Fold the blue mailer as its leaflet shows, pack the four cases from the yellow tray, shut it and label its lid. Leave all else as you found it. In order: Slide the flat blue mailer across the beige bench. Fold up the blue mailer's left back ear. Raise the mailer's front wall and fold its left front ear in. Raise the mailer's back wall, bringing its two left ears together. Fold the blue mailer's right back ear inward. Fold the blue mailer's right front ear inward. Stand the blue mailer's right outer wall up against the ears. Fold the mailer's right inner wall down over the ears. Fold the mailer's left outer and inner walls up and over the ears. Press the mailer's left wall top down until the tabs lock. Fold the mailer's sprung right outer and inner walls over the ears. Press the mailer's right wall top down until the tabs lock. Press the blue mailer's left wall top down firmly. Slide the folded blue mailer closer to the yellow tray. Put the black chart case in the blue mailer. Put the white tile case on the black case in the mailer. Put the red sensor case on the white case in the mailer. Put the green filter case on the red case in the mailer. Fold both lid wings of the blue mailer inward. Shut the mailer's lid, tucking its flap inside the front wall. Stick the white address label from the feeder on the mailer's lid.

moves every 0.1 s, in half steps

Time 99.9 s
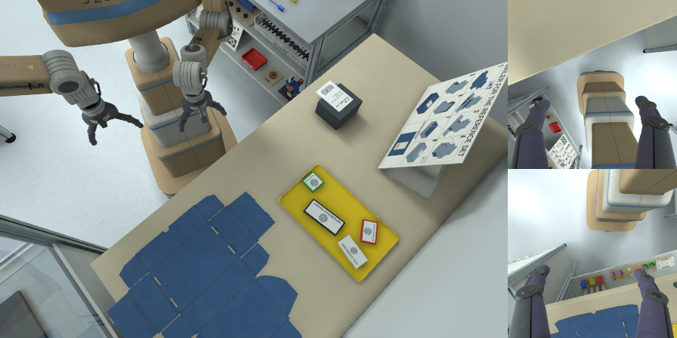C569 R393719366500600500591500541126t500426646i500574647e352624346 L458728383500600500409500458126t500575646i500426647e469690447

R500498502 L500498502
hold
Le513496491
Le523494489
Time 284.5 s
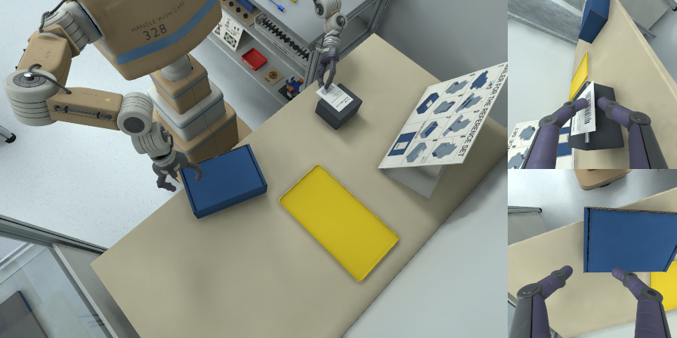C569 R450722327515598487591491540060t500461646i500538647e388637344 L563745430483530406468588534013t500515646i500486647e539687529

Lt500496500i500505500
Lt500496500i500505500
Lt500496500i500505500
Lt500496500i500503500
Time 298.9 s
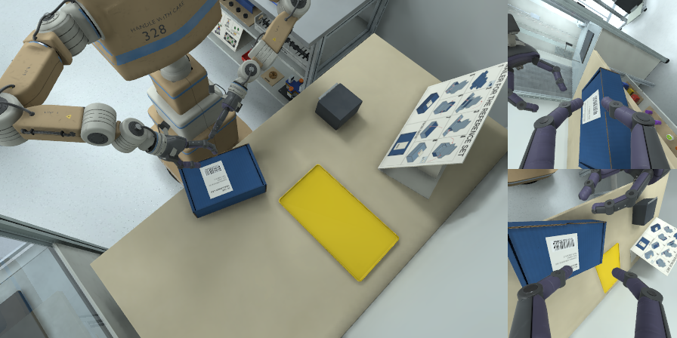C569 R464714344565575508571436529060t500461646i500538647e364651339 L466730372451530418482588543026t500522646i500479647e530696476

done
